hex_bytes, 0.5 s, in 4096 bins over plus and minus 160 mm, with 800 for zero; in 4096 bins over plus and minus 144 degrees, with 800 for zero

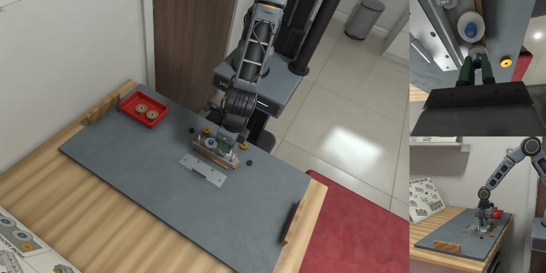R 147 657 489, 0 100 -1, 52 1 85, 16. Camera 726, 9 78 62, 99 -12 0

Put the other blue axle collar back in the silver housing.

8047FC84F800800800FEB
